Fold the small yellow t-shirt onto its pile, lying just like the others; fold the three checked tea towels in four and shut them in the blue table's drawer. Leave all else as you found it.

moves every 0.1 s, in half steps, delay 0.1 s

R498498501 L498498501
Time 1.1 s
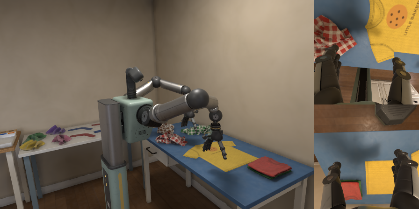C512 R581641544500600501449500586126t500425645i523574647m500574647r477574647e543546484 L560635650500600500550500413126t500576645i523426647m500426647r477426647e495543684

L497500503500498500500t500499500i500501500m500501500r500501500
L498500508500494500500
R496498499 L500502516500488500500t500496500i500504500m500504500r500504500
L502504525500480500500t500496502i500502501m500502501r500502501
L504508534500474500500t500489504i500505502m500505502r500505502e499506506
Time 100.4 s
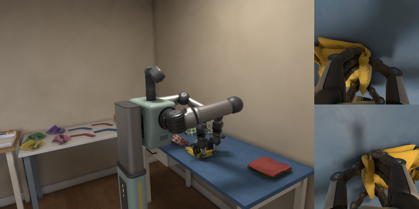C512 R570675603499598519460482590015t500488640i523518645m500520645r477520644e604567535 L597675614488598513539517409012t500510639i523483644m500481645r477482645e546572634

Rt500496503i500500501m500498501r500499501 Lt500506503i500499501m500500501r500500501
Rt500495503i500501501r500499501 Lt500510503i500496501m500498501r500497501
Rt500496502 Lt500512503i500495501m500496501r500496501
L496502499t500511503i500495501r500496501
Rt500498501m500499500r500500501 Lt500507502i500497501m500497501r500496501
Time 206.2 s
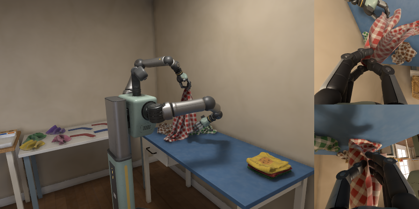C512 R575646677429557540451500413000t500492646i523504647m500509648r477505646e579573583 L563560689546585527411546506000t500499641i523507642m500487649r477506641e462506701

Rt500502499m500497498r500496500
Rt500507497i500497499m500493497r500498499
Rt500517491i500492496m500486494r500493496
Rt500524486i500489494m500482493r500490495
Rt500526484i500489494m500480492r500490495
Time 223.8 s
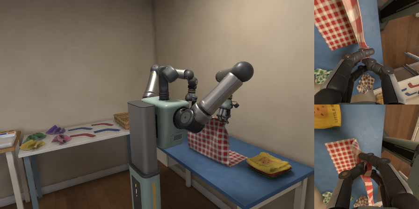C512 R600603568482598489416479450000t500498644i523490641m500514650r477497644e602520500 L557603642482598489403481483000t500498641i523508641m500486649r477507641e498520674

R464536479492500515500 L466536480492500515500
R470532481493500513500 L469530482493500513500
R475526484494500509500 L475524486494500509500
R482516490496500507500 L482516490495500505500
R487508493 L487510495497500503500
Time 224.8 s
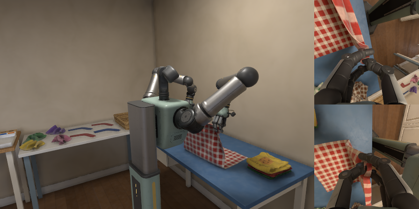C512 R592612563471594483419466452000t500498644i523490641m500514650r477497644e606525500 L548612637471594483406468484000t500497641i523508641m500486649r477507641e500526679

hold
hold
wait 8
R502500500 L500500502e508494494
R505502503 L505502505e510494492
R514504509 L514506509
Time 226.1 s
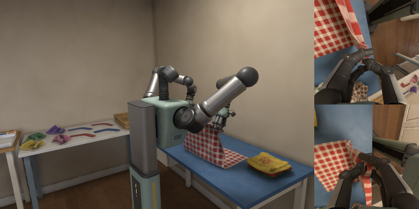C512 R592612563471594483419466452000t500498644i523490641m500514650r477497644e607525501 L549612637471594483406468484000t500497641i523508641m500486649r477507641e500525678

R522508513 L522508513
R531512518 L531512518
R538516521 L536516521
R542518524498500500500 L542520524
R545522527e505504548 L545522527
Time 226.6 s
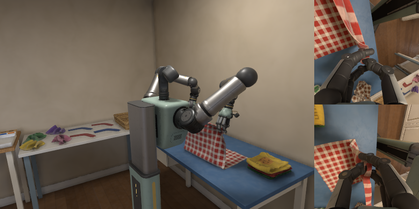C512 R603617570470594482419465452000t500498644i523490641m500514650r477496644e609526509 L560617643471594482407468484000t500497641i523508641m500486649r477507641e508527676

R547524527e506506546 L545524529
R545524527e508510543 L545526527
R543526527e510514544 L544526525
R544528525e511516542 L542528524
R542530524502500499500e511520542 L541530526
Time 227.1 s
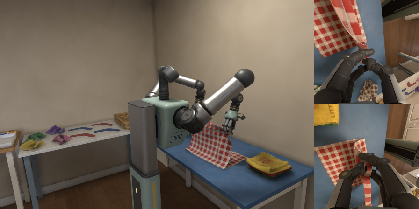C512 R614624577470594482419465452000t500498644i523490641m500514650r477496644e611529521 L571624650471594482407468484000t500497641i523508641m500486649r477507641e520530673

R542532524503500497500 L542532524502500499500
R542536522 L542536524503500497500
R540536522 L540536524e543522483
R538536523501502496500 L538538523
R538538523 L538538521503500497500
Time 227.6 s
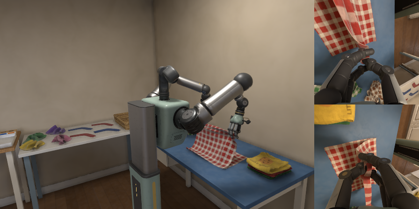C512 R626633584472594483419467452000t500498644i523490641m500514650r477496644e613535531 L583634657472594483406469484000t500497641i523508641m500486649r477507641e530536669

R536540521503500497500 L534540520
R535542518e517544535 L534540520
R531542518501500496500e515546532 L532542520501500496500e538544495
R531544518501500494500 L531544518503500495500e533550500
R528546519503500495500 L527548517e532548495
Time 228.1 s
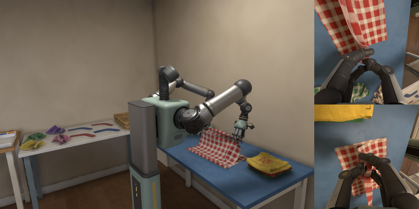C512 R635646590474595484418470452000t500498644i523490641m500514650r477496644e617545540 L593645662474595485405472483000t500497641i523508641m500486649r477507641e539546668

R527546517503500497500e512552527 L527548517503500497500
R525550514503500497500e512556527 L527550515503502495500e530552493
R525552514503500497500 L525550514e528556494
R523552514503500495500 L522552513503500495500
R520550513503500495500e508554520 L520552513
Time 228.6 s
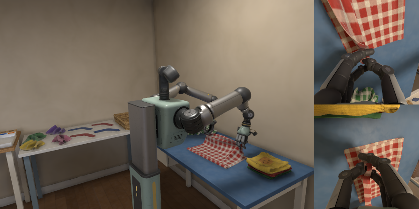C512 R643660594477596487417474451000t500498644i523490641m500514650r477496644e619557546 L601659667477597487404475484000t500497641i523508641m500486649r477507641e546558667

R516548510503500495500e507554516 L516548512503500495500e519554496
R515546508503500495500 L512546509503500495500
R509538506503500495500 L509538506503500495500
R505528505501500494500 L507530506503500495500
R501518502e502532509 L503520503
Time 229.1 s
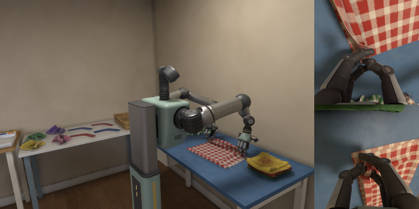C512 R647671597481598489416478450000t500498644i523490641m500514650r477496643e620567548 L605671669482598489404480483000t500498641i523508641m500486649r477507641e549568667

R502510500 L500510500
R500506498 L498504500
hold
L496500499
hold
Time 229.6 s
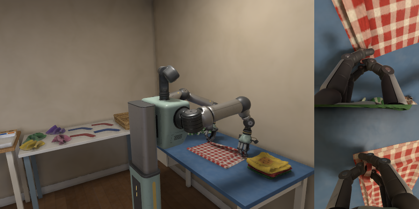C512 R648673597482598489416479450000t500498644i523490641m500514650r477496643e621570548 L605673670482598489403480483000t500498641i523508641m500486649r477507641e549569667

hold
hold
R499498496 L499498498
L499498496
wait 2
R497500497 L496498499
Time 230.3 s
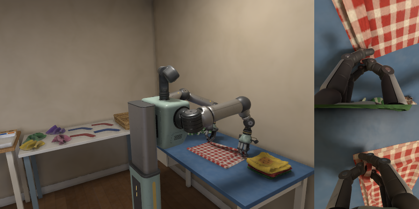C512 R648673597482598489416479450000t500498644i523490641m500514650r477496643e621570548 L605673669482598489403480483000t500498641i523508641m500486649r477507641e549569667

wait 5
L496498499500496500500
L496498499501492502500
R497498497500500502500 L497500497503486505500
R497498495499500506500 L495500495504480507500
R499500494497500505500 L495500497504474509500
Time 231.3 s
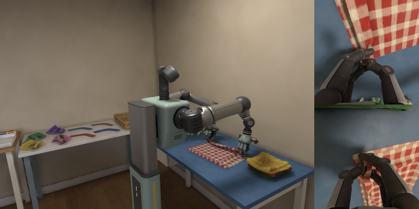C512 R647673597481597489416478450000t500498644i523490641m500514650r477496643e621570549 L605673669481598489406478475000t500498641i523508641m500486649r477507641e550571665

R497500493497500505500 L495500497504470511500
R497500495496500507500 L495500497504468511500
R497500493496500507500 L493500496506468512500
R497500495495500505500 L492500498506470512500
R497500493495502505500 L492500498506470512500e522522460
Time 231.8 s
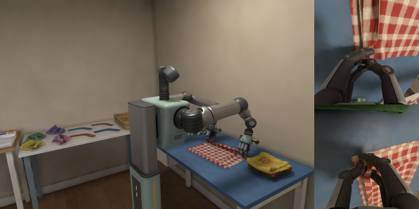C512 R647673596475596485418471451000t500498644i523490641m500514650r477496643e618573555 L605673668474596487419471449000t500497641i523508641m500486649r477507641e555577659

R497500493496502507500 L493500496504470511500e519518461
R497498493496500507500 L492498498504470511500e519524461
R497498493497500505500 L492498498504472509500
R497498493497500503500 L491500496504480507500
R496498493497500503500 L489500495503488505500
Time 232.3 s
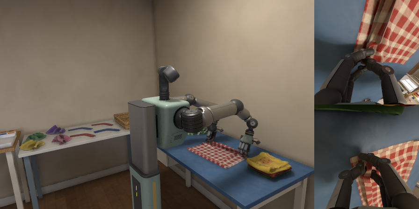C512 R648674595469593482420464453000t500498644i523490641m500514650r477496644e615576561 L604673668469593482438466429000t500497641i523508640m500486649r477507641e559581652

Re487524520 L489498495501492502500e499502496
Le500498502
hold
hold
hold
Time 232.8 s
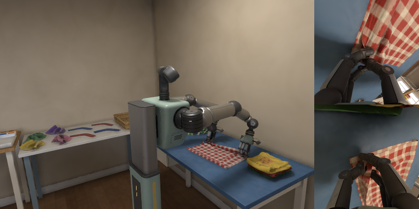C512 R647674595468593481420463453000t500498644i523490641m500514650r477496643e614579563 L604673667469593481443465426000t500497641i523508641m500486649r477507641e558580653

hold
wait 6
R497498497502500499500t500519488i500499500m500477490r500496497 L496500501500500498500t500487492
R499498498503500497500t500513493i500504502m500481493r500499500 L497500503503500497500t500493496i500495502m500518493r500496502
R499498496503502495500t500500499i500513504m500490495r500507502 L495498503503500497500t500506502i500487505m500509496r500488504
R499498496t500496501i500513505m500490497r500508503 L496496501503502495500t500510504i500487506m500508497r500488505
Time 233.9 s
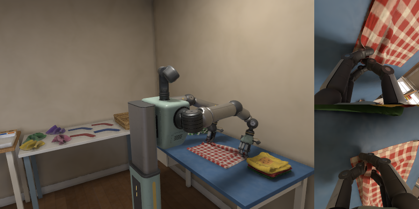C512 R648674595470594482419465452000t500498644i523494643m500514650r477499645e615577560 L604674668470594482442467425000t500498641i523504642m500486649r477504643e558579655

R499498496503500497500t500492501i500515504m500493496r500511502 L496498499503502495500t500514504i500486504m500505496r500486504
R498498500503500495500i500506502m500490496r500506501 L496498499t500512504i500491503m500507496r500493502
R499496498503500495500t500491501i500506501m500495496r500506501 L496498499501500496500t500513503i500489502m500503497r500494501
R499498498503500497500t500494501i500502500m500495497r500502500 L498498500501500494500m500504498r500498501
R498498500503500497500t500492500i500505500m500501498r500504500 L498498501503502495500t500510501i500489501m500499498r500495500
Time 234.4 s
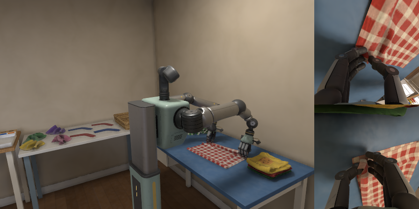C512 R649673595473595485418469452001t500488645i523508647m500507646r477509647e618575556 L605673669474595484440471425006t500515646i523489647m500491646r477491647e555577660

R498498500501500494500t500498500i500503500m500503500r500501500 L496496501503502495500t500503500i500493501m500499499r500498500
R500496498503500495500t500498500i500506500m500507501r500504500 L498496500501500494500t500501499i500495500m500494501r500495500
R499496498503500495500t500501500i500503500 L498498500501500494500t500498499i500501499r500497500
R500498498503500495500t500497500i500506500m500507501r500506500 L498498500503502495500t500502499i500499499m500493501r500494500
R500498500503500497500t500499500i500502500m500503501r500502500 Lt500500499i500502500m500497501r500497500
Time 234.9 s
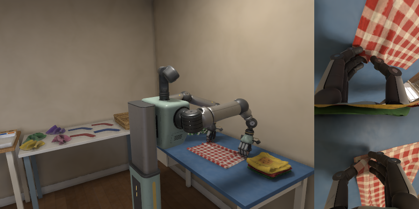C512 R650673596478597487417475451011t500485645i523513647m500513646r477514647e620573551 L605673669479597487437476426014t500518645i523483647m500486646r477485647e551575664

R498498500503500497500t500496500i500504500m500505501r500504500 L498498500501500496500t500504500i500498500m500495501r500495500
R498498500503500495500t500499500i500501500m500501500r500501500 L500498500501500494500t500501500i500499500m500498500r500498500
R500498498t500496500i500504500m500504500r500504500 L500496502503500495500t500504500i500496500m500495500r500496500
R500498498501500496500t500493500i500507500m500507500r500507500 L498498501503502495500t500507500i500493500m500493500r500493500
R498498500t500490500i500510500m500510500r500510500 Lt500510500i500490500m500490500r500490500
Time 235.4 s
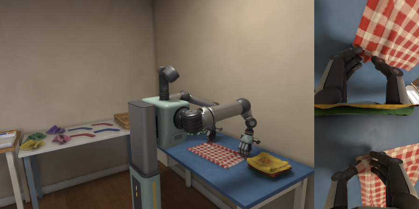C512 R650673596482598489416478450021t500480645i523518647m500518647r477518647e621572548 L606673670483598489436481426025t500522645i523479647m500479647r477480647e549573668

Rt500489500i500511500m500511500r500510500 L496498499t500509500m500492500
hold
Ri500504500m500504500r500504500
Lm500499500r500499500
hold
